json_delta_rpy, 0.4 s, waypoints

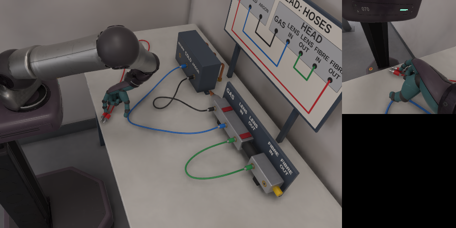R 335 8 38, -20 -41 -89, -75 65 -13, 48, tips 15 4 124, 15 90 124, 6 44 74, -10 40 66, -21 39 59. Base. Camera 190 -749 874, 31 60 -74, 93 -36 9

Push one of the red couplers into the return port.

{"arm": {"position": {"x": 28.7, "y": -35.8, "z": -15.2}, "rotation": {"roll": 1.4, "pitch": -3.2, "yaw": 0.5}, "grip": 0.42, "thumb": {"thumb_x": -0.7, "thumb_y": 0.0, "thumb_z": -0.2}, "index": {"index_x": 0.0, "index_y": -0.7, "index_z": -0.1}, "middle": {"middle_x": 0.0, "middle_y": 0.1, "middle_z": -0.2}, "ring": {"ring_x": 0.0, "ring_y": 0.1, "ring_z": 0.2}, "little": {"little_x": 0.3, "little_y": 0.0, "little_z": 0.0}}, "base": {"forward": -0.2, "left": 0.0, "turn_left": 0.0}}
